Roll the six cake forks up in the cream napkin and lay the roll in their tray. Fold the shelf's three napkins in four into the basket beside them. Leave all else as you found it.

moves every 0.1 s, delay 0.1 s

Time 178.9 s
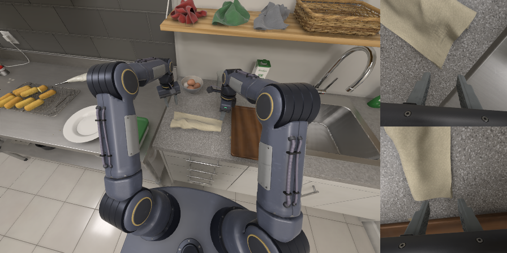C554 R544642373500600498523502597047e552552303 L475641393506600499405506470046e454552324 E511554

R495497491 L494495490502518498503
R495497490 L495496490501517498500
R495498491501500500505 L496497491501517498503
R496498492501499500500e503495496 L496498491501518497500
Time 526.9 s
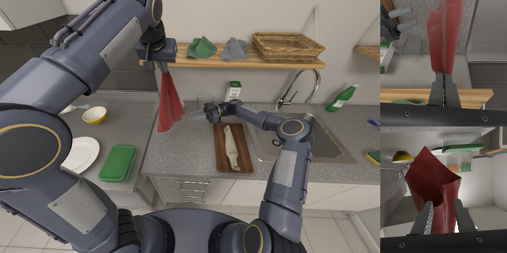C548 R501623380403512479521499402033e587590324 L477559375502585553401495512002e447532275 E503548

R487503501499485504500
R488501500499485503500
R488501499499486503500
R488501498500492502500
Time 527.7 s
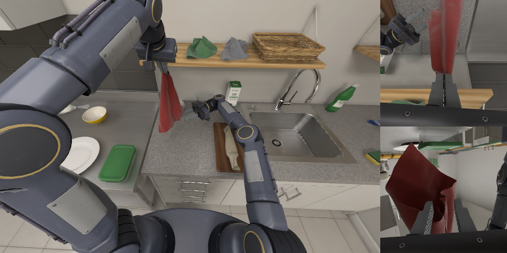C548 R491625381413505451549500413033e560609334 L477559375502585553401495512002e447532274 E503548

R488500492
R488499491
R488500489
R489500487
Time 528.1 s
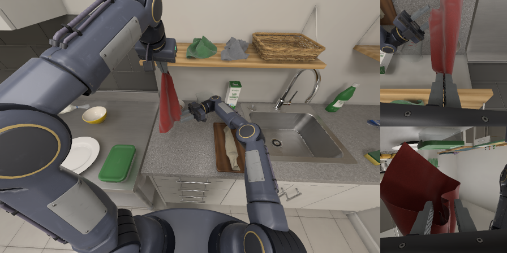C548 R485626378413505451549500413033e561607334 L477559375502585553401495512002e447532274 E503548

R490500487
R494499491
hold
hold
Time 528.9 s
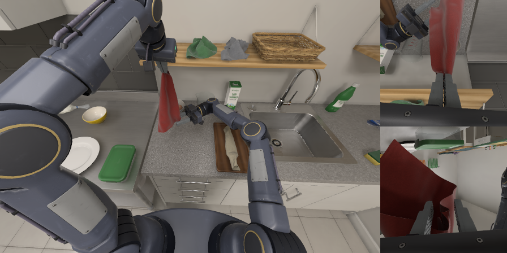C548 R481626374413505451549500413033e564603333 L477559375502585553401495512002e447532275 E503548

hold
hold
hold
hold
hold
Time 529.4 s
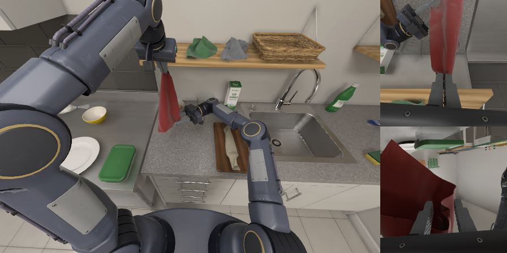C548 R481626374413505451549500413033e564603333 L477559375502585553401495512002e447532274 E503548

hold
hold
hold
hold
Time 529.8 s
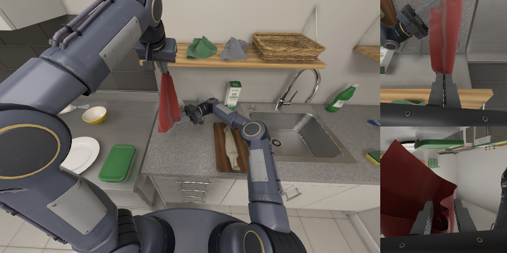C548 R481626374413505451549500413033e564603333 L477559375502585553401495512002e447532274 E503548

hold
hold
R501499498500500500494
hold
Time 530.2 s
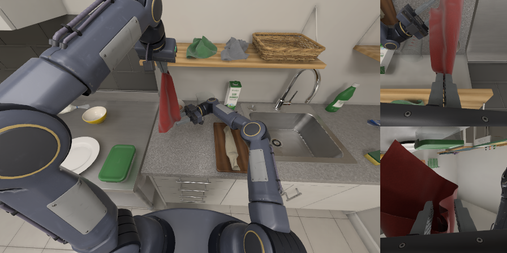C548 R481626374413505451549500413033e564603333 L477559375502585553401495512002e447532274 E503548

hold
hold
hold
R500499499500500500494
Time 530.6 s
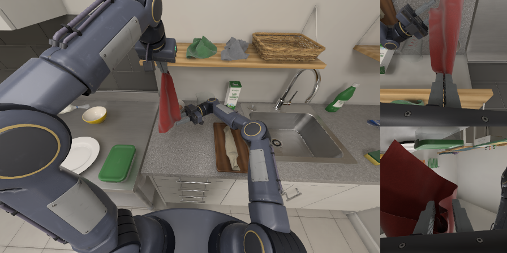C548 R482626374413505451549500413027e564603333 L477559375502585553401495512002e447532274 E503548

hold
R500499498501500500494
hold
R500499499500500500495
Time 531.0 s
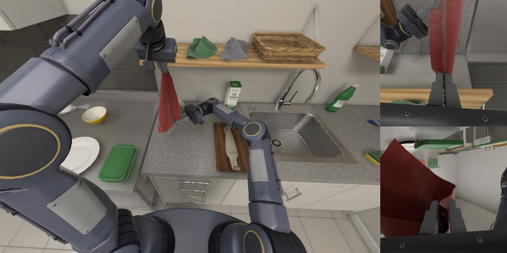C548 R482626373413505451549500413015e564603333 L477559375502585553401495512002e447532274 E503548

hold
R500500499500500500497
hold
R500499498500500500497
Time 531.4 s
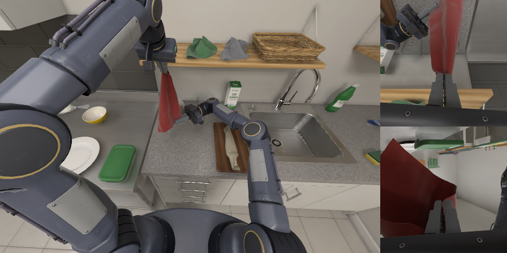C548 R482626374413505451549500413004e564603333 L477559375502585553401495512002e447532274 E503548

hold
hold
hold
hold
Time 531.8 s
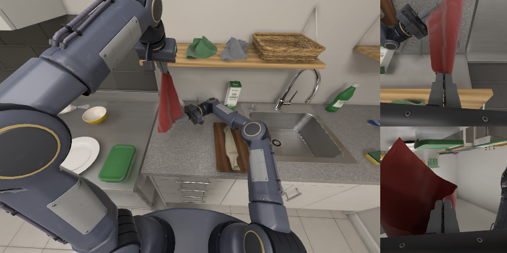C548 R482626374413505451549500413002e564603333 L477559375502585553401495512002e447532274 E503548

R500500499500500500504
hold
hold
hold
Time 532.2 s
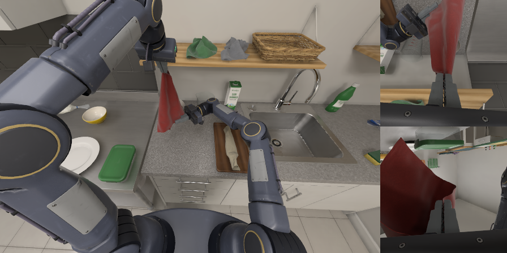C548 R482626374413505451549500413002e564603333 L477559375502585553401495512002e447532274 E503548

hold
hold
hold
hold
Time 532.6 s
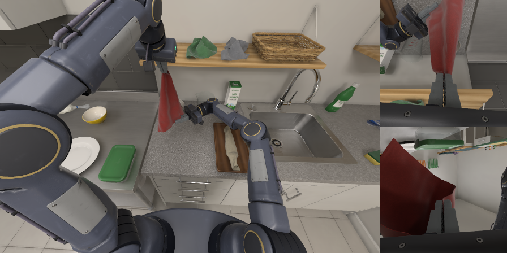C548 R482626374413505451549500413002e564603333 L477559375502585553401495512002e447532274 E503548

hold
hold
hold
hold
hold
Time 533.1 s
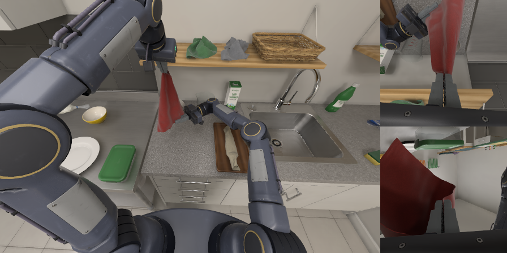C548 R482626374413505451549500413002e564603333 L477559375502585553401495512002e447532274 E503548

hold
hold
hold
R505498495505503495500 L498499496499494496500
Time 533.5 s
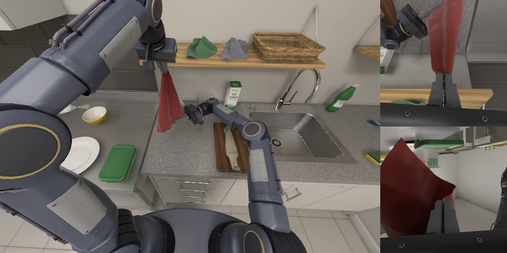C548 R482626374413505451549500413002e564603333 L477559375502585553401495512002e447532274 E503548

R510497491509506490500 L495499494499487492500
R515495490511507488500 L495499493499484491500
R515494491510506487500 L494499494498484491500
R517493494510506487500 L493500496498485491500
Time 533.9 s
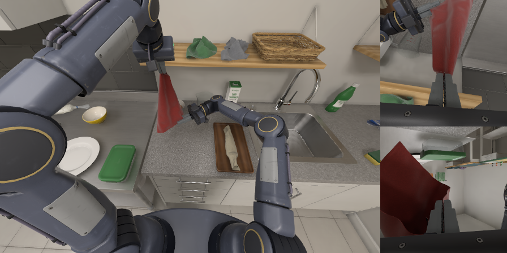C548 R486625371411522460542504410002e572591329 L476559374502585552400506494002e446531273 E503548

R519492496511507488500 L493499497498485490500
R522490497511508487500 L493500498498484490500
R525488499509508486500 L493501498498483491500
R527486500509508486500 L492502499499483491500
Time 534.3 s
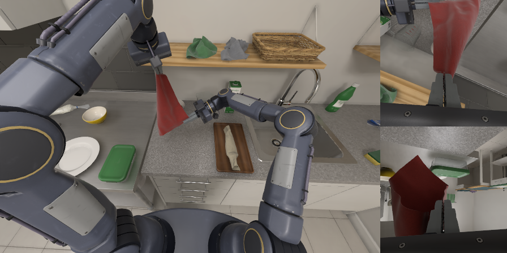C548 R494621370414544474534511407002e580574320 L473559373503587549406519471002e446531273 E503548

R529484501509509486500 L492503499499483491500
R529482501509509486500e501465470 L492504499498483491500
R528482502509509486500 L492505499498484491500
R525481502508509485500 L492506499498483491500
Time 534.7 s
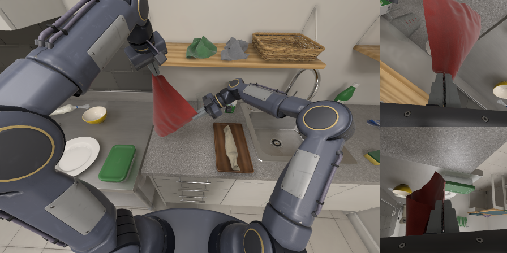C548 R506615371423563492524517405002e582559308 L469561373502588548420530448002e446531273 E503548

R523480501507509485500 L492508499499483491500e503500499
R522478501507510485500 L493510499499483491500e503499498
R521477501507510485500 L494511499499483491500
R518479501507510485500 L494512499498484491500
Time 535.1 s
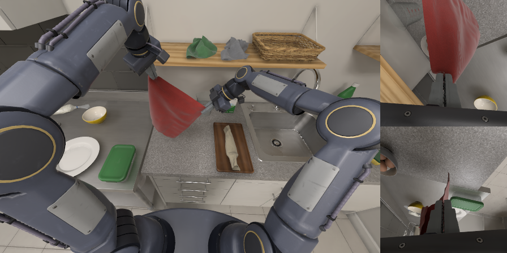C548 R516606372438578509515523404002e580548295 L466565373502589546440538430002e446531272 E503548

R515482502507510485500 L495513499498484492500
R512484501506510487500 L496514499498485493500
R509485501504509488500 L497514499499487493500
R508486500503508489500 L497515499499488494500
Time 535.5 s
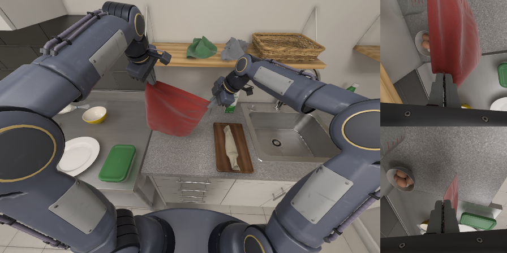C548 R523599373457587524507530405002e576541286 L465571374502590544462541417002e446531272 E503548

R507487500503508489500 L497516498499487494500
R507488500504509489500 L497516498499488494500
R506489500504509489500 L497517498499488494500
R504491500504508489500 L498518499499488494500
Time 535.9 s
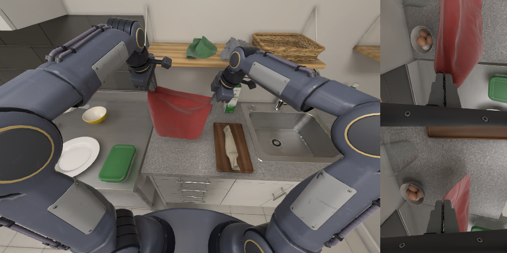C548 R526594373476591533500534406002e572538283 L463578374502590543481543412002e446531272 E503548

R504493501503508490500 L499517499499489495500
R503496500502505494500 L499511499499493497500
L500503498500497499500
hold
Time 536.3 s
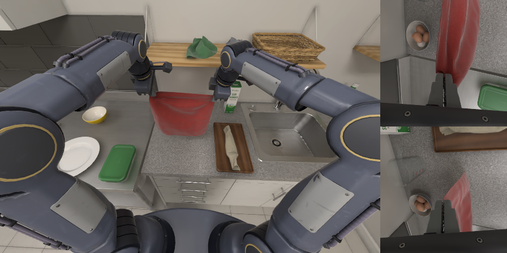C548 R527591374489592538496537407002e569537281 L463584374502591542496542409002e447531272 E503548

hold
hold
hold
hold
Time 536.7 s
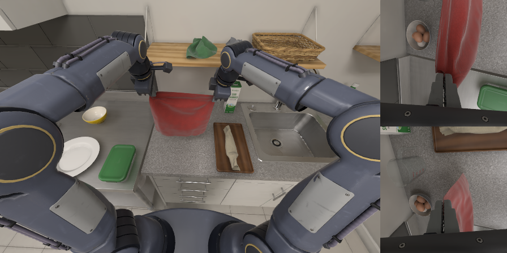C548 R527591374489592538496537407002e569537281 L463584373502591542496542409002e446531272 E503548

hold
hold
hold
hold
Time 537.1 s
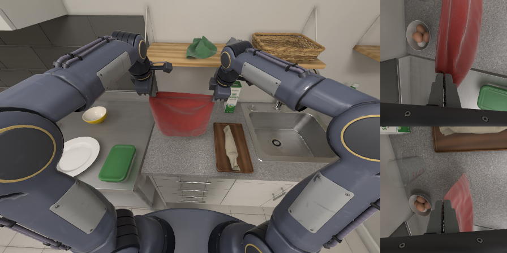C548 R527591374489592538496537407002e569537281 L463584373502591542496542409002e446531272 E503548

hold
hold
hold
hold
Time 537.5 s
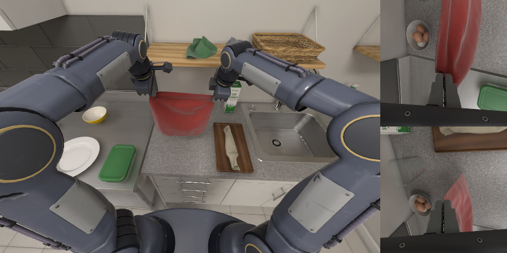C548 R527591374489592538496537407002e569537281 L463584373502591542496542409002e446531272 E503548

hold
hold
hold
hold
R498506500 L498507501
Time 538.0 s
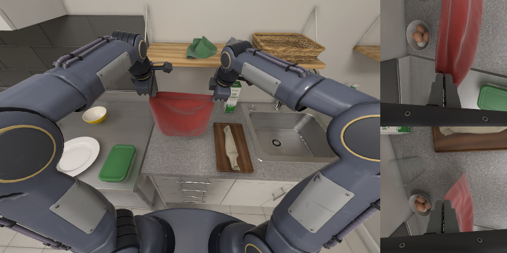C548 R527591374489592538496537407002e569537281 L463584373502591542496542409002e446531272 E503548

R496514502501500499500 L497514503499500500500
R496517503502500499500 L496517502
R497517502502500500500 L497517501
R499517500502500500500 L498517499
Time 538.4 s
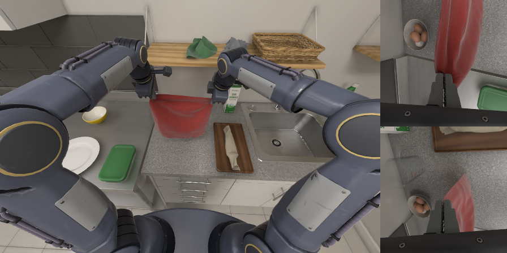C548 R526596375490592539496539408002e568537282 L462589375502591541496541409002e447531273 E503548

R499517498 L499517498499500500500
R499517495 L499517495498500500500
R500518492499500501500 L499518492498500500500
R500518488498500501500 L499518488498500500500
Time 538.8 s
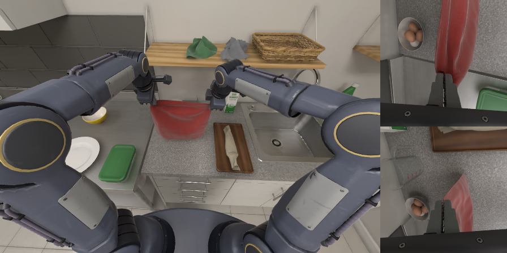C548 R525604375490591540496540408002e568537283 L461597374502592540496540408002e447532274 E503548

R500519484497500500500 L500518485497500500500
R499520482497500500500 L500519483497500500500
R499520482496500500500 L499520482496500500500
R499520481495500500500 L499521482495500500500
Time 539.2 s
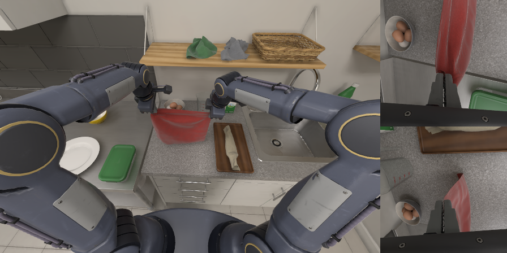C548 R525613369489592537496536407002e569537282 L461605369502593536496537407002e446531273 E503548

R499521480495500500500 L499521481495500500500
R499522479495500500500 L499521480495500501500
R499522478495501500500 L499521478495500501500
R499521477495500500500 L499521478495500500500
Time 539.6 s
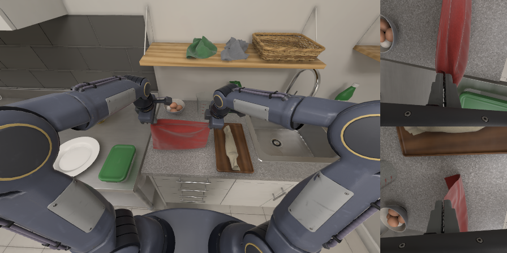C548 R525622361489595530496530405002e569537281 L461614361501595530495530405002e445531272 E503548

R499522475495500501500 L499522477495500500500
R499523473495500501500 L499523475495500500500
R500523473496500500500 L499523474495500500500
R499523472496500500500 L499522473495500500500
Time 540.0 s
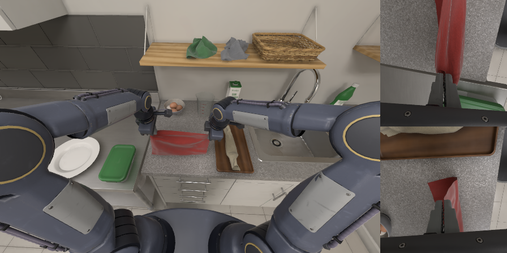C548 R524632351489597523496523403002e570537281 L460624352501597523495523403002e444531270 E503548

R499524470495500500500 L499523472495500500500
R499524469495500500500 L499524471496500500500
R499522471495500500500 L499522472496500501500
R499514481 L499514481
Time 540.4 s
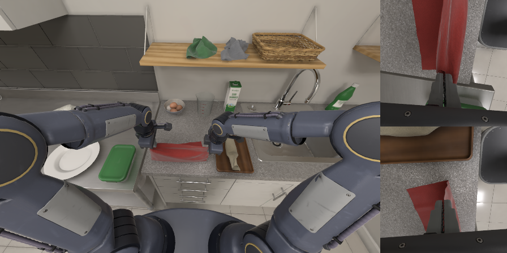C548 R524642339489598517496517401002e570537281 L460634341501599516495516401002e442531269 E503548

R500505492
hold
hold
hold
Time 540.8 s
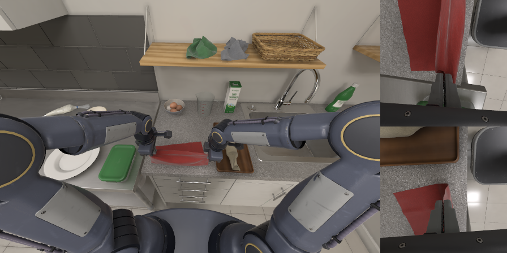C548 R524646334489598514496514401002e569537281 L460638336500599514495514401002e442531269 E503548

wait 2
R500500499499497500500 L499506488498497500500
R499500499497494499500 L497513479497494500500
R499501498497493498500 L497515479497493500500
R499501498497493498500 L498513486497493500500
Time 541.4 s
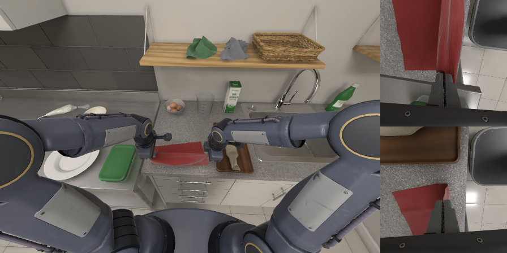C548 R524646334489599512500512401002e569537282 L459641332500599512499512401002e442531269 E503548

R499502499497493499500 L499511491497492500500
R498502501496494499500 L499509497497493500500
R497504505493496498500 L498506506496496499500
R496505512490499498500 L496504516495499499500
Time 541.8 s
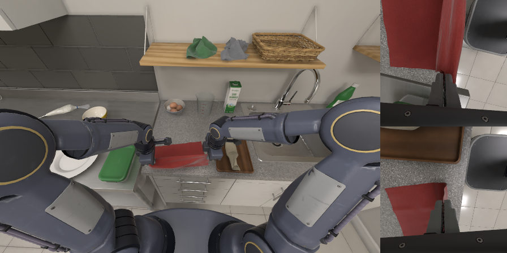C548 R523647335490599506510507401002e569539286 L458646329499600507510508401002e445531271 E503548

R495507520489500499500 L495504526495500499500
R495509525489500499500 L494505532496500500500
R495512526489500499500 L494508533496500500500
R495515526489500499500 L494512530496500499500
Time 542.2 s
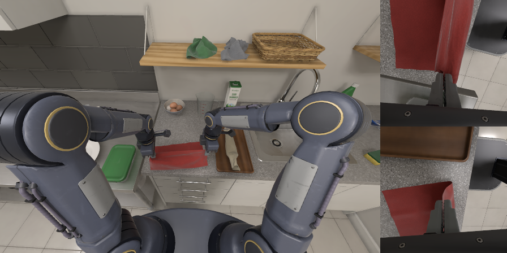C548 R521650342493599490511491401002e565546299 L456648339500600500511500401002e451534283 E503548

R495519527489500499500 L494517529496500499500
R495521527489500499500 L494520528496500499500
R496520524490500498500 L495521526496500500500
R496518521490500498500 L496520523496500500500
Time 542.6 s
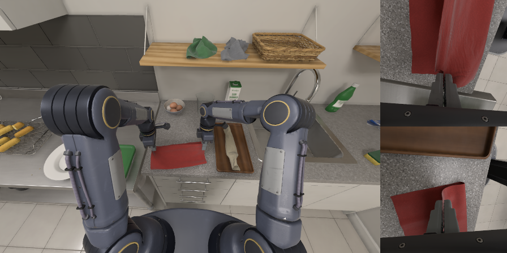C548 R519658354494596474511474404002e560559315 L454655352501600493511493401002e455542299 E503548

R497516517491500499500 L497518518496500500500
R498514514492500499500 L498515515497500499500
R498512512493500499500 L498513513497500499500
R498510510493500499500 L498512512497500500500
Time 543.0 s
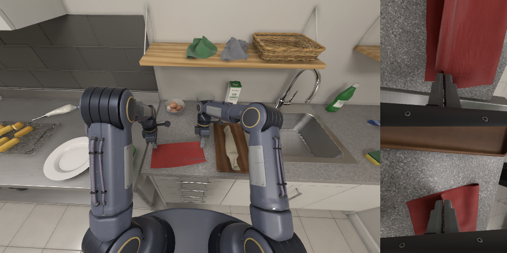C548 R518665362496592460510461409002e554574325 L452663360502599487511487401002e457550311 E503548

R499509509492500499500 L499511509497500500500
R499507506493500500500 L499509507498500500500
R499504502496500500500 L499505503
hold
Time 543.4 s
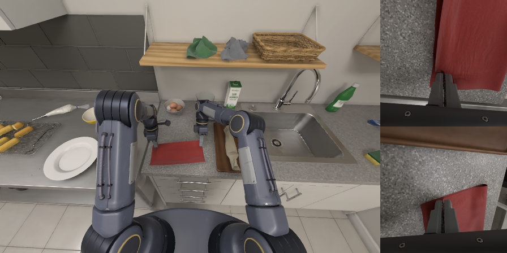C548 R517669366497587450510451413002e549587330 L452668365502599483511483402002e457557317 E503548

hold
R501499499
hold
hold
hold
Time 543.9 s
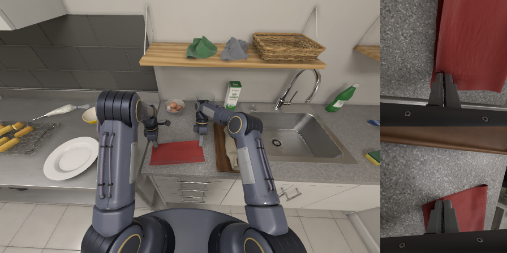C548 R517669367497586449510450414002e548588330 L452669365502599483511483402002e457557318 E503548

R501499499
hold
R501500499
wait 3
R500498500500500500510 L500499499500500500510
R500497500500500500511 L500498499500500500511
R500497500
R500497500500500500517 L500498499500500500519
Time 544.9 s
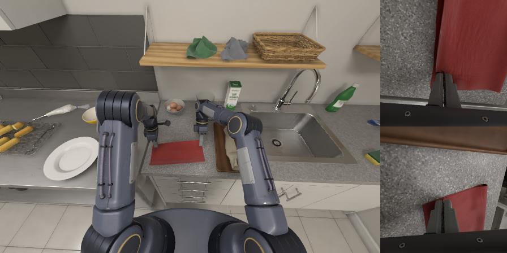C548 R517669367497586449510450414004e548588330 L452668365502599483511483402002e457557317 E503548

R500497501501500500500
R500497501502500500508 L501499499500500500515
R500497502502500500500 L501499499
R500497503503500500500 L501498500
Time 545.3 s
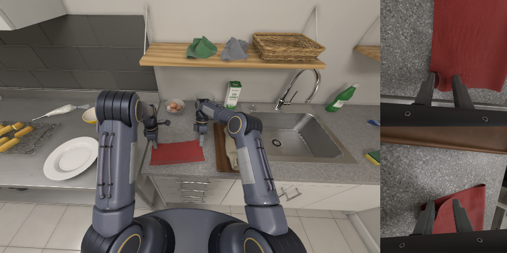C548 R517668368497587451510451413029e548587330 L452668365502599483511483402028e457557317 E503548

R500497506506500501500 L500496502501500500500
R499495509510500502500 L499493504502500500500
R499494512512500502500 L499489505502500500500
R498493513512500501500 L500487505502500501500
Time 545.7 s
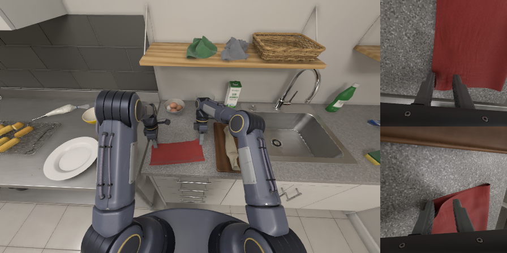C548 R517667371496591458510459410029e549584329 L452667366502599484511484402028e457556317 E503548

R499490511511500501500 L500485504503500501500
R499485509510500501497 L500484503504500500500
R500480507510500501497 L500482501504500500500
R500478505509500501497 L500482500503500500500
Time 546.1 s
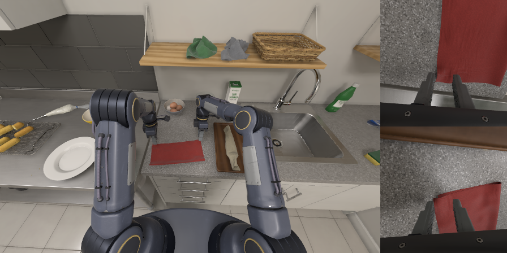C548 R516663376495596473511474404029e551577326 L451661368501599488511488401028e457553314 E503548

R500484502506500501500 L501488499502500500500
L500495499
hold
hold
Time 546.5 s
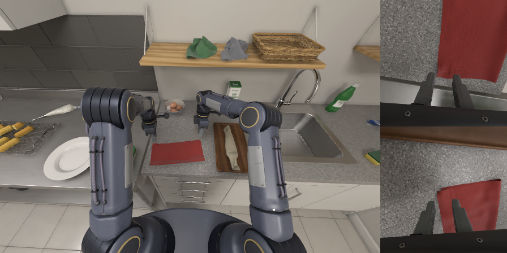C548 R516657378493598482511483402026e553571323 L451656369502600491511491401028e456550311 E503548

hold
hold
R495499499501493500500 L505501495501507501500
R489500499502486501500 L510502490502514502500
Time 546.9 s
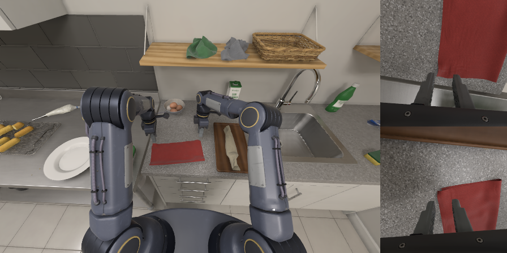C548 R516657378494598482512483402026e553571323 L451656369501600491510491401028e456550311 E503548

R485500497502483501500 L513502488503518502500
R486499497502482501500 L513502488503518501500
R486500498502482501500 L513503488502518501500
R486500498502482501500 L513503488502518501500
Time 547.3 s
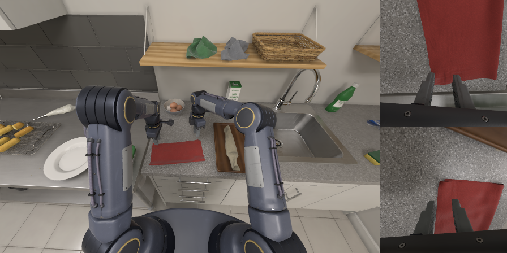C548 R509657377497599483537486408026e550572323 L456658364497600495485495401028e457548308 E503548

R487500497503482501500 L513502489503517501500
R487500497503483501500 L513502488503517501500
R487500497502483501500 L512502488502517502500
R486500497502482501500 L513502489502518502500
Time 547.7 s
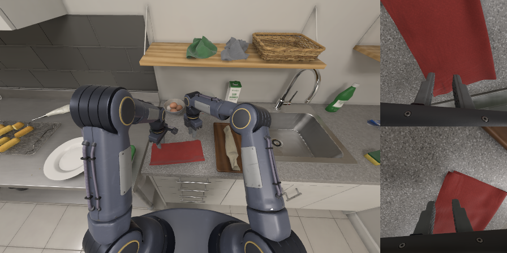C548 R504657377499599486560489420026e546573324 L462659360495600500460498408028e458545304 E503548

R487500497502482501500 L513502489503518501500
R487500496502482501500 L513503488503518501500
R487501496502483501500 L512503488503517501500
R487501496502483502500 L513502488502518502500
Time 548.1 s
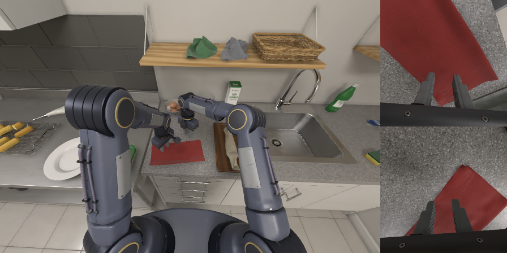C548 R498658376501599489579492439026e543574324 L467660355493600506437500422028e460543301 E503548

R488502496501483502500 L513502489502517502500
R487503495500482502500 L514502489503517501500
R487504495500482501500 L513502488503518501500
R487503495501483502500 L513502488502518501500
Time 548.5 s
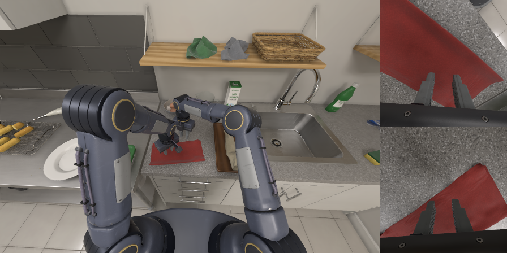C548 R492659374502599490592495461026e541575324 L473661351494599511419501441028e461542298 E503548

R487504494501483502500 L514503488502517501500
R488505494501482502500 L513503489503517501500
R488506494501482502500 L513502489503518502500
R488505494501483502500 L513502488502518502500
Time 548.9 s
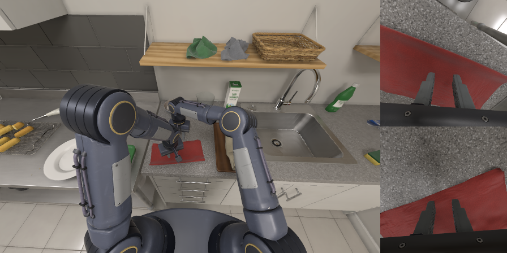C548 R487661372501600492599498486026e539577325 L478663346495599516407501464028e462541296 E503548

R488506494501483501500 L514502488502518501500
R489506494500484501500 L513502489502516501500
R493504496500489501500 L508501493502510501500
hold
